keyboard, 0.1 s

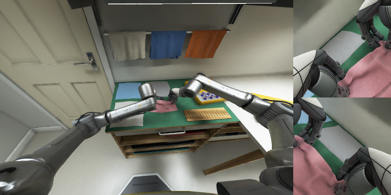R 189 546 494, -4 100 -1, -27 0 96, 12, tips 16 36 134, 25 65 135, 6 64 136, -11 64 131. L 44 547 486, 4 100 0, -20 1 -98, 10, tips 16 -38 134, 25 -64 135, 6 -63 135, -11 -63 132. Base. Head -4 45. Camera 564, 0 71 70, 100 0 0

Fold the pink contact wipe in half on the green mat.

R> s1 z4 thumb 0 -2 0 index 0 1 0 middle 0 2 0 ring 0 1 0 L> s1 z8 thumb 0 2 0 middle 0 -2 0 ring 0 -1 0
